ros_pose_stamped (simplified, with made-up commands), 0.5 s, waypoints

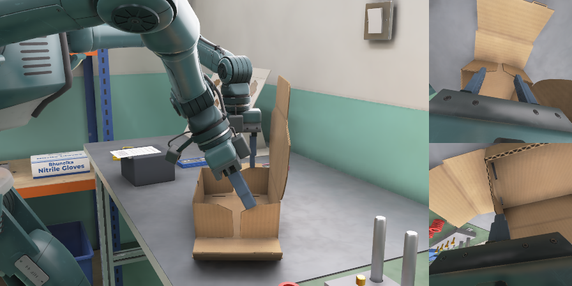R 480 -57 77, 46 1 -89, 2 100 2, 0. L 467 184 82, 1 -1 -100, 100 -3 1, 62. Base. Camera 429 -825 358, -1 97 -22, 100 1 -1
right_pose: {position: {x: 0.4796, y: -0.0569, z: 0.0771}, orientation: {x: 0.011, y: 0.972, z: 0.006, w: 0.234}}
right_gripper: {position: 0.0000}
left_pose: {position: {x: 0.4674, y: 0.1841, z: 0.0819}, orientation: {x: 0.718, y: 0.696, z: -0.001, w: 0.007}}
left_gripper: {position: 0.0616}
base: {forward: 0.0000, left: 0.0000, turn_left: 0.000}

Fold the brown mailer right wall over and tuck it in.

right_pose: {position: {x: 0.4686, y: -0.0741, z: 0.1077}, orientation: {x: 0.010, y: 0.977, z: 0.012, w: 0.214}}
left_pose: {position: {x: 0.4629, y: 0.1850, z: 0.0695}, orientation: {x: 0.718, y: 0.696, z: 0.001, w: 0.004}}
left_gripper: {position: 0.0785}
base: {forward: -0.0003, left: 0.0000, turn_left: 0.000}
